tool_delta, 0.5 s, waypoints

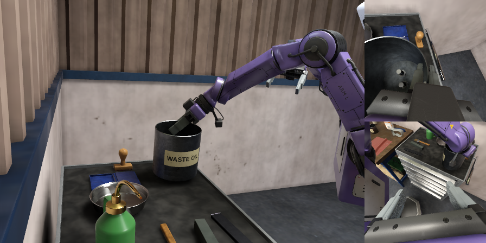R 370 88 1060, -45 66 -59, -85 -12 52, 94. L -13 255 983, -72 70 6, 5 -4 100, 14. Camera 405, 1 22 97, 100 -6 0

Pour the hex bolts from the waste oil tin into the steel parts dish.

R500499500 L507501492501500501487
